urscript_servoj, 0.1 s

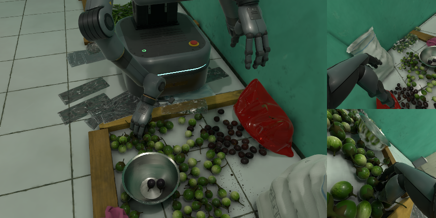R joints 64 30 -135 96 28 -79 163, 418 -205 22, 4 -20 -98, 76 -63 15, 15, tips 17 25 124, 25 68 125, 6 44 75, -13 40 67. L joints 33 14 -23 121 8 -112 36, 548 103 449, 0 0 -100, -100 0 0, 96, tips 17 13 122, 29 -106 123, 6 -107 125, -18 -107 121. Torso joints 62. Camera 1137 -322 883, -68 21 -70, 28 96 1
servoj([1.1184, 0.5283, -2.3625, 1.6812, 0.4818, -1.3769, 2.8389]) # right
rq_move(216) # right
set_thumb([0.017, 0.025, 0.124]) # right
set_index([0.025, 0.068, 0.125]) # right
set_middle([0.006, 0.044, 0.075]) # right
set_ring([-0.013, 0.040, 0.067]) # right
servoj([0.5735, 0.2386, -0.4027, 2.1056, 0.1362, -1.9476, 0.6328]) # left
rq_move(0) # left
set_thumb([0.017, 0.013, 0.122]) # left
set_index([0.029, -0.106, 0.123]) # left
set_middle([0.006, -0.107, 0.125]) # left
set_ring([-0.018, -0.107, 0.121]) # left
set_torso([0.062])

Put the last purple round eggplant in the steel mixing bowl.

servoj([1.1433, 0.5054, -2.3950, 1.6809, 0.5066, -1.3608, 2.8649]) # right
rq_move(217) # right
set_index([0.026, 0.068, 0.125]) # right
servoj([0.5712, 0.2390, -0.4032, 2.1058, 0.1357, -1.9452, 0.6328]) # left
set_torso([0.063])
